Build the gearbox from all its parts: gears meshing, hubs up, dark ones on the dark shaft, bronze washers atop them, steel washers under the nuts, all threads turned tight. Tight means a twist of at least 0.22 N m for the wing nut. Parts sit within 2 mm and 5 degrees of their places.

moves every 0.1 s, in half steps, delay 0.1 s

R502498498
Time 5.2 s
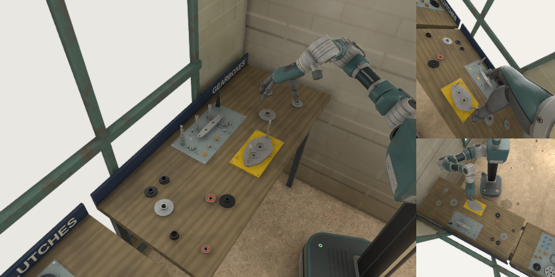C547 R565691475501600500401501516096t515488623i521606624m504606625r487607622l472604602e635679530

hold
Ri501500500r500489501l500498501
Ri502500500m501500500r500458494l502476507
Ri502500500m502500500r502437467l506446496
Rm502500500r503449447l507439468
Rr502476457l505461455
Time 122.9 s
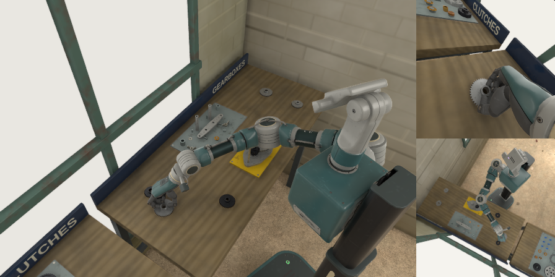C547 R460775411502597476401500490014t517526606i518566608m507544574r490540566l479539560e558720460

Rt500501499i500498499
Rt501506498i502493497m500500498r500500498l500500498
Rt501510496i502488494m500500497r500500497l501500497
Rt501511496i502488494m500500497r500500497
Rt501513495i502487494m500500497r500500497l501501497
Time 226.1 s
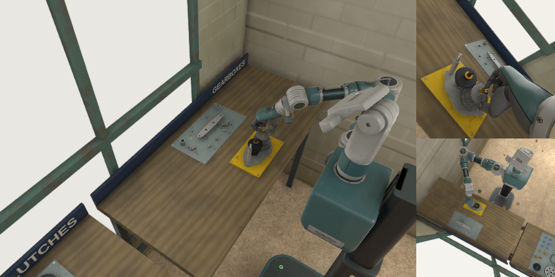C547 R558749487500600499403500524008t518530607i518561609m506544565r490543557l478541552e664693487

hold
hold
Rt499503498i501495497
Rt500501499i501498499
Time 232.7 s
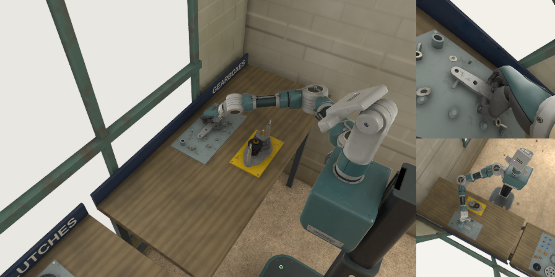C547 R504774519497600502419497558016t517524606i517567607m506543571r490540563l479539557e608713499

Rm500500497r500500497l500500498
Rm500500497r500500497l500500498
R500490498
R500478496t501507497m500500497r500501498l500501498
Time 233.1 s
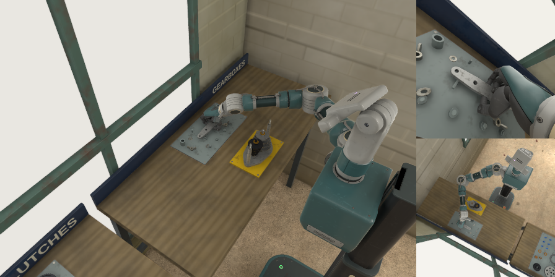C547 R504774519497600502419497558015t517525607i517567608m506544568r490540559l479539554e608713499

R511462489
R529448476m500500497r499501498l500501498
R550438464500498500500e556466509
R565436452
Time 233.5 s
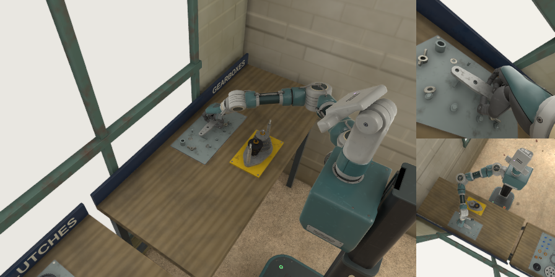C547 R507767517497600502419497558015t517525607i517567608m506544564r490541557l479540552e611710499

R574440444m500501499r500502499l500501499
R577444440
R579446442
R581448440
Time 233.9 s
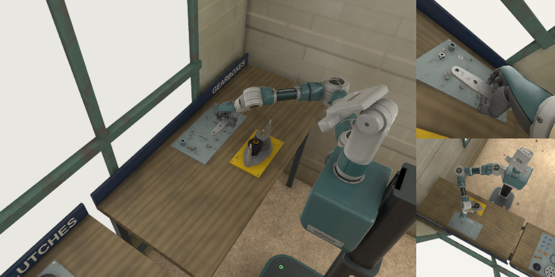C547 R522755507497600502418496557016t518525607i517567608m506544563r490542556l478541551e625704500

R581450440500498498500
R581452440
R581454440
R583458437498498500500
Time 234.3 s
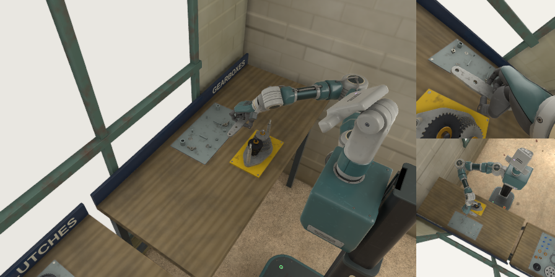C547 R538746495497600502418496557016t518525607i517567608m506545563r490543556l478542551e640699498

R579466440
R570476447
R552490461
R529506476
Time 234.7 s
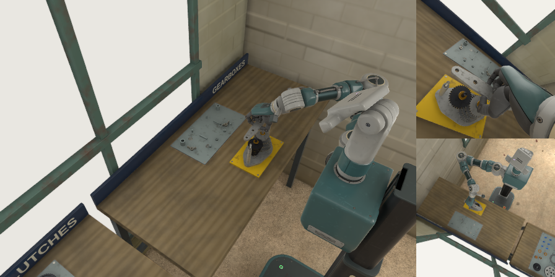C547 R553739484497600502417496556016t518525607i517567608m506545563r490543556l478542551e654695492

R513512488
hold
hold
R500498496
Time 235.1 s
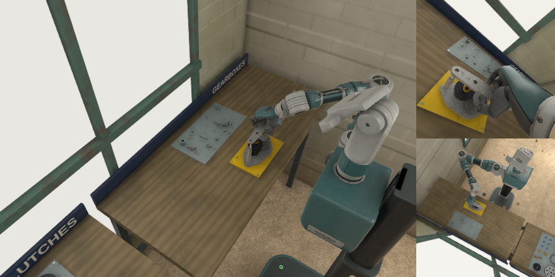C547 R555741483497600501417497556016t518525607i517567608m506545563r490543556l478542551e658694490

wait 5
R501504496500498500500
R501512496500496498500
R502514498
R500514498
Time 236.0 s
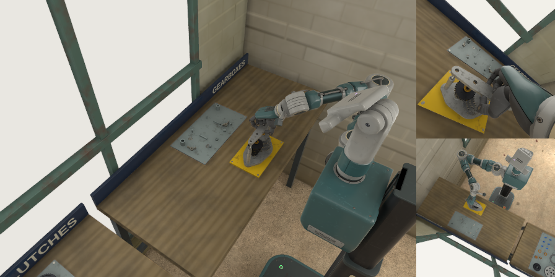C547 R555742482497600501417497555016t518525607i517567608m506545563r490543556l478542551e658694490

R500512498
R500510496
hold
hold
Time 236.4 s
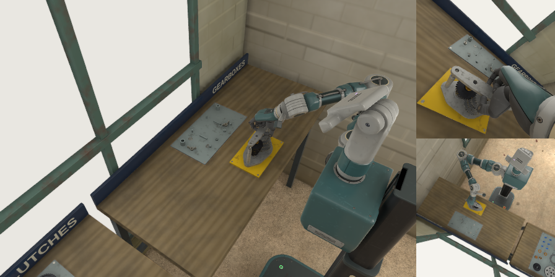C547 R555745483498600501416498555016t518525607i517567608m506545563r490543556l478542551e658695490

hold
hold
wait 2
R502504498
R502508498
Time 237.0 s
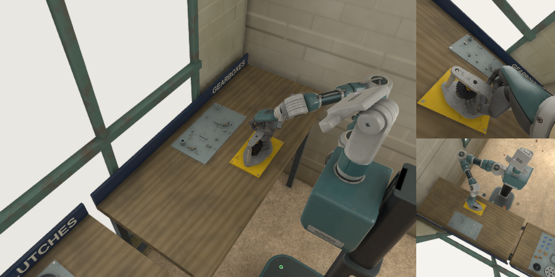C547 R555745482498600501416498555016t518525607i517567608m506545563r490543556l478542551e658695490

R502512498
R500512496
R500512496
R500512496
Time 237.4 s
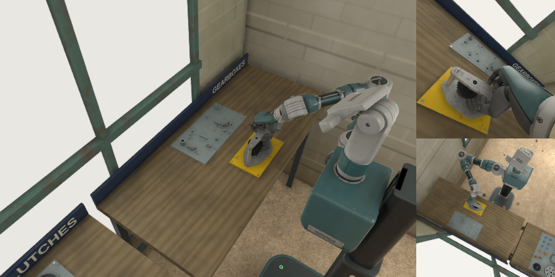C547 R555748482498600501416498555016t518525607i517567608m506545563r490543556l478542551e658695490

R502510498
R502510498
Rt499507498
R500502496
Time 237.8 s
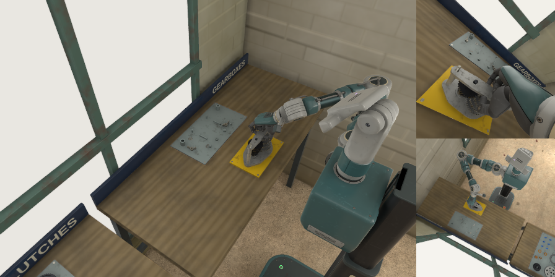C547 R556750482498600501416498555016t518525607i517567608m506545563r490543556l478542551e658695490

hold
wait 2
Rt500503499i501495498
Rt500501500i500499500
Rt500499500i500501500
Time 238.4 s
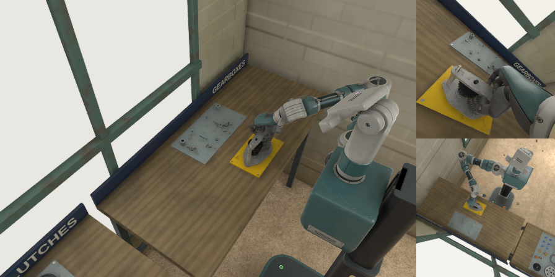C547 R556751482498600501416498555016t517525607i517568608m506545563r490543556l478542551e657695491

Rt500498500i500501500
Rt500497500i500502500
Rt500497500i500502500
Rt499495499i499506499m500499504r500500503l500499503
Rt499497499i499504499m500498507r500499504
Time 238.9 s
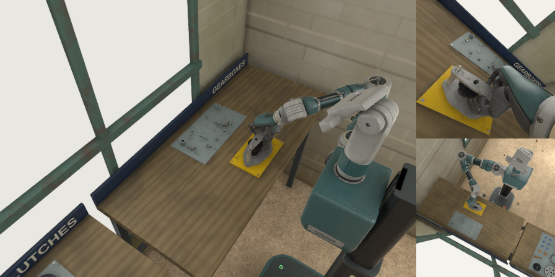C547 R555751482498600501416498555021t517522607i517570608m506545563r490543556l478542551e657695491

Rt500499499m500499509r500498507l501498506
hold
R500490498t500501500m500501504r500500504l500500503
R500476498m500501503r500500502l500500502
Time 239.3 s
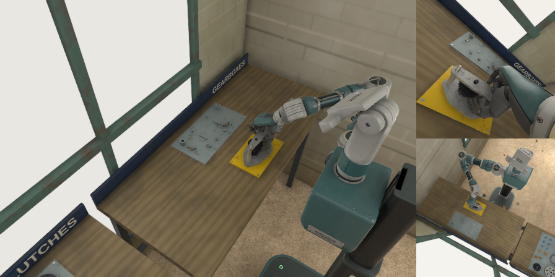C547 R556751482498600501416498555024t517519606i516574608m506543571r490541562l479539556e657695491

R496462499500498500500r500500502l500500502
R486456500500496500500m500500501
R463466507500494500500r500500502
R429486515500490500500r500499501e439510532
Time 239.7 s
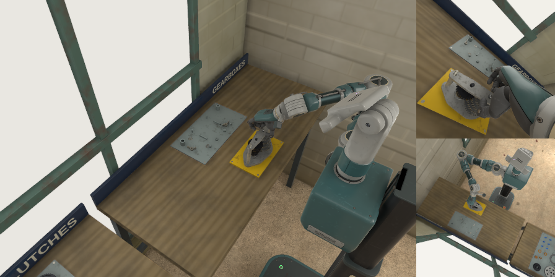C547 R554744483498600501416498554024t516520606i516574608m506544574r490541565l478539559e657695491

R404506522500486500500
R390518526500484498500
R390526526500482498500
R390528524500482500500
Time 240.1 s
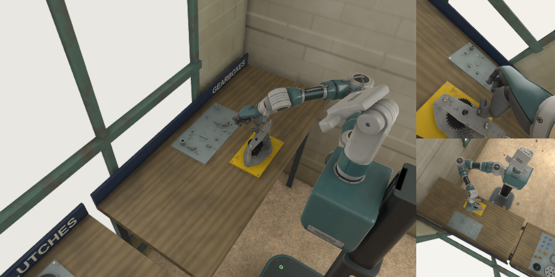C547 R538744487499600500411499546024t516520606i516574608m506544574r490540566l478539559e641698497

R392532523500484500500
R392534523500484500500
R392536525502482500500e407516501
R394538525502482502500
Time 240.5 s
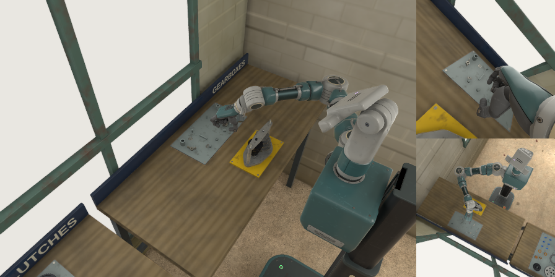C547 R518750492500600499407500537024t516520606i516574608m506544574r490540566l478539559e620703500

R394538525502484502500
R396542523500484500500
R402544522500484500500
R414546521500486502500
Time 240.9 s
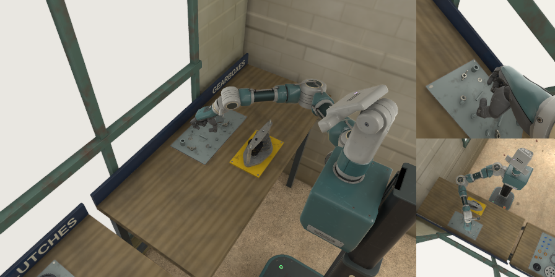C547 R494758498500600500403501524024t516520606i516574608m506544574r490540566l478539559e601707499

R437544516500490502500
R467538508502494502500
R490524501
R500510498
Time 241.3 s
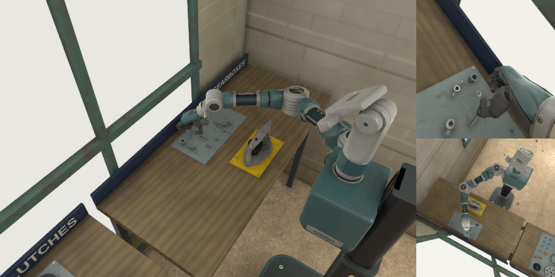C547 R480767501501600499401501516024t516520606i516574608m506544574r490540566l478539559e587711494

R502502498500500500500
hold
hold
hold
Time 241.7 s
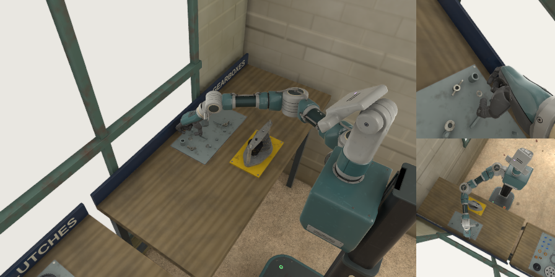C547 R480768502500600500401500516024t516520606i516574608m506544574r490540566l478539559e587712494

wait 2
R502508498t501504500i501495500
R502518498
R500528498i501495500
R500530498t500502500i499500500
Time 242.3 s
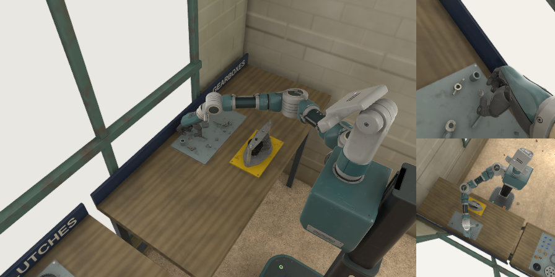C547 R481771502500600500401500516019t517523606i517570608m506544574r490540566l478539559e587713493

R502526498t500503499i501495498m500500499r500500499
R501518496t500499500i500499500m500500501r500501500e496506497
R500508496t500501500i500497500m499500500e496498499
Rt501507498i501493498m500500498r500501498l501500498
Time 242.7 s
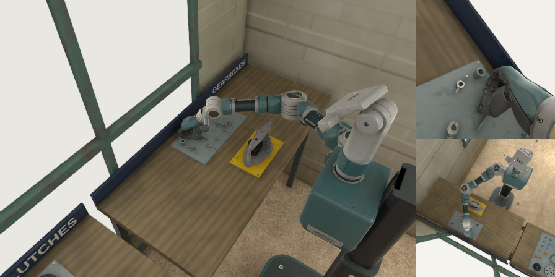C547 R480776502500600500401500516015t517525606i518567607m506544574r490540566l478539559e586715493

R502500498t501506499i501495499m500500497r500500497
Rt500504499i500498499m501500497l501501497
Rt500496502i499506502m500500502r500500502l500500502
Ri499507502m500500502r500500502l500500502
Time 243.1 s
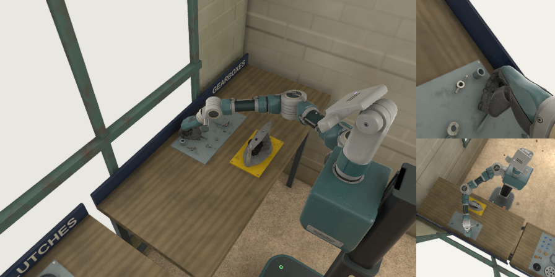C547 R480776502500600500401500516008t518530605i518562606m506544571r490541563l479540557e586715493

Rt500496501
Rt499497500i499503501m500500501r500500501l500500501
Rt499498500i499502501
R500492498
R502476498t500500501
